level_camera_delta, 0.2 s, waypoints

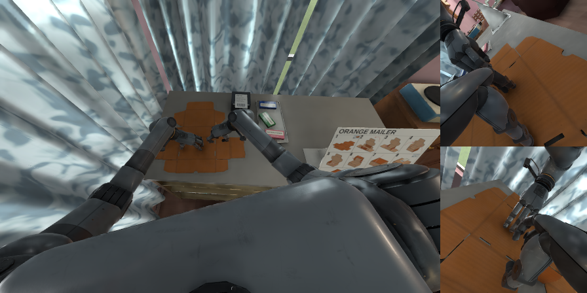R -15 701 410, -11 99 0, -99 -11 -2, 26, tips 17 17 108, 27 75 109, 6 44 76, -13 40 67. L -162 733 388, 3 100 9, -100 3 -1, 94, tips 17 11 123, 28 -99 126, 6 -101 124, -18 -102 121. Base. Head -14 62. Camera 1529, 0 88 47, 100 0 0

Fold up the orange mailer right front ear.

R518514453499500500499t500501500i500500500m500501500r500500500 L497515499499500500485t500484504i500504501m500503501r500500500 B500500500
